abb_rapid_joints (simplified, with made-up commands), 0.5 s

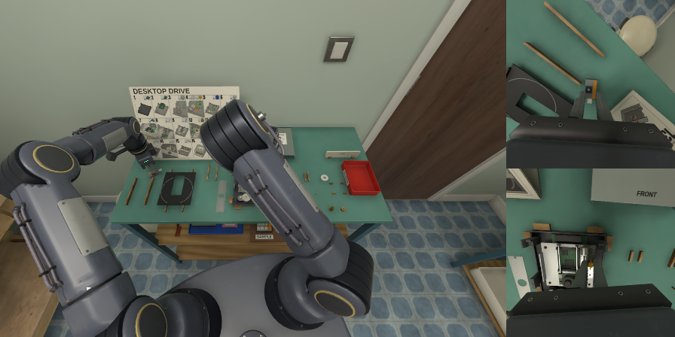R joints -44 65 -60 101 47 46 154, 474 -171 37, 0 0 -100, -11 -99 0, 10. L joints 10 60 10 61 -33 62 -59, 621 254 39, 0 1 -100, 94 34 0, 19. Torso joints 541. Base. Head -15 54. Camera 44 -18 724, 56 -15 -81, -26 -97 0
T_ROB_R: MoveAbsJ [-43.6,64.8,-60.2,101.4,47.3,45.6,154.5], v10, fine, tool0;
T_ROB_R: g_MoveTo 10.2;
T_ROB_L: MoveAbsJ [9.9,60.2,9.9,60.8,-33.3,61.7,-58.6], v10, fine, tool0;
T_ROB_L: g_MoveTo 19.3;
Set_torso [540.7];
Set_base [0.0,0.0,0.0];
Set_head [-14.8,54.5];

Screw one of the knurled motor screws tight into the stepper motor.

T_ROB_R: MoveAbsJ [-43.2,64.5,-60.0,101.4,47.4,45.6,154.1], v10, fine, tool0;
T_ROB_R: g_MoveTo 25.2;
